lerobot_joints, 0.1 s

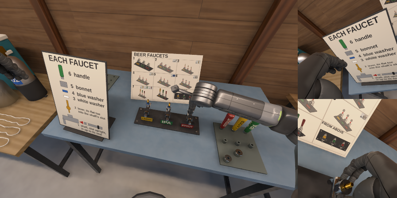R joints 56 58 -66 121 36 -95 90, 441 -287 129, 0 1 -100, 82 -57 -1, 22, tips 15 28 124, 24 65 125, 6 65 124, -10 43 56, -22 42 51. L joints 88 61 -36 127 86 -115 57, 342 271 423, 0 0 -100, -100 0 0, 96, tips 15 12 123, 21 -106 124, 4 -106 125, -13 -107 122, -28 -104 102. Torso joints 385. Base. Head -9 45. Camera 72 -11 619, 69 -11 -71, -16 -99 0
{"right_j1.pos": 56.1, "right_j2.pos": 58.0, "right_j3.pos": -65.7, "right_j4.pos": 120.9, "right_j5.pos": 35.7, "right_j6.pos": -94.9, "right_j7.pos": 90.1, "right_grip.pos": 23, "right_thumb_x.pos": 15.0, "right_thumb_y.pos": 27.6, "right_thumb_z.pos": 124.5, "right_index_x.pos": 24.2, "right_index_y.pos": 65.2, "right_index_z.pos": 125.4, "right_middle_x.pos": 5.7, "right_middle_y.pos": 65.0, "right_middle_z.pos": 124.2, "right_ring_x.pos": -10.4, "right_ring_y.pos": 42.6, "right_ring_z.pos": 55.9, "right_little_x.pos": -21.9, "right_little_y.pos": 41.7, "right_little_z.pos": 51.1, "left_j1.pos": 88.1, "left_j2.pos": 61.1, "left_j3.pos": -36.3, "left_j4.pos": 127.4, "left_j5.pos": 86.3, "left_j6.pos": -114.9, "left_j7.pos": 57.1, "left_grip.pos": 100, "left_thumb_x.pos": 15.1, "left_thumb_y.pos": 12.0, "left_thumb_z.pos": 123.1, "left_index_x.pos": 21.1, "left_index_y.pos": -105.7, "left_index_z.pos": 124.2, "left_middle_x.pos": 4.0, "left_middle_y.pos": -106.2, "left_middle_z.pos": 125.3, "left_ring_x.pos": -12.5, "left_ring_y.pos": -106.9, "left_ring_z.pos": 121.5, "left_little_x.pos": -28.1, "left_little_y.pos": -104.4, "left_little_z.pos": 102.2, "t1.pos": 385.3, "forward.pos": 0.0, "left.pos": 0.0, "turn_left.pos": 0.0, "pan.pos": -9.4, "tilt.pos": 45.5}

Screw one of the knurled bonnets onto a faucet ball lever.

{"right_j1.pos": 55.3, "right_j2.pos": 64.6, "right_j3.pos": -65.6, "right_j4.pos": 121.8, "right_j5.pos": 39.3, "right_j6.pos": -78.3, "right_j7.pos": 72.1, "right_grip.pos": 26, "right_thumb_x.pos": 16.1, "right_thumb_y.pos": 27.7, "right_thumb_z.pos": 124.0, "right_index_x.pos": 24.2, "right_index_y.pos": 68.7, "right_index_z.pos": 125.3, "right_middle_x.pos": 5.7, "right_middle_y.pos": 67.5, "right_middle_z.pos": 124.2, "right_ring_x.pos": -10.6, "right_ring_y.pos": 42.7, "right_ring_z.pos": 55.8, "right_little_x.pos": -21.2, "right_little_y.pos": 40.9, "right_little_z.pos": 51.5, "left_j1.pos": 88.2, "left_j2.pos": 61.1, "left_j3.pos": -36.3, "left_j4.pos": 127.4, "left_j5.pos": 86.4, "left_j6.pos": -115.0, "left_j7.pos": 57.2, "left_grip.pos": 100, "left_thumb_x.pos": 15.1, "left_thumb_y.pos": 12.0, "left_thumb_z.pos": 123.1, "left_index_x.pos": 21.1, "left_index_y.pos": -105.7, "left_index_z.pos": 124.2, "left_middle_x.pos": 4.0, "left_middle_y.pos": -106.2, "left_middle_z.pos": 125.3, "left_ring_x.pos": -12.5, "left_ring_y.pos": -106.9, "left_ring_z.pos": 121.5, "left_little_x.pos": -28.1, "left_little_y.pos": -104.4, "left_little_z.pos": 102.2, "t1.pos": 385.3, "forward.pos": -0.1, "left.pos": 0.0, "turn_left.pos": 0.0, "pan.pos": -9.4, "tilt.pos": 45.5}
